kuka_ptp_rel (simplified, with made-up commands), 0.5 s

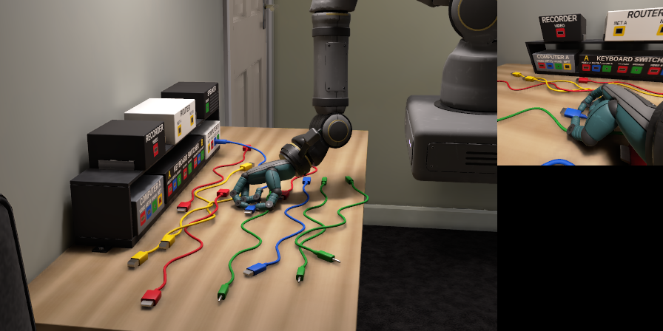R joints 25 63 9 122 -49 -53 49, 438 62 759, 11 71 -70, 99 -16 0, 5, tips 16 26 90, 15 50 91, 5 37 54. Torso joints 580. Base. Camera 239 1168 1165, 17 -95 -28, -98 -18 -1

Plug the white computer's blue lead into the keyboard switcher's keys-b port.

PTP_REL {A1 1.83, A2 -9.35, A3 1.26, A4 8.18, A5 8.97, A6 -0.12, A7 0.18}
GRIP(0.0)
SET_thumb({thumb_x -0.2, thumb_y -5.3, thumb_z 2.8})
SET_index({index_x -0.6, index_y 3.5, index_z 2.5})
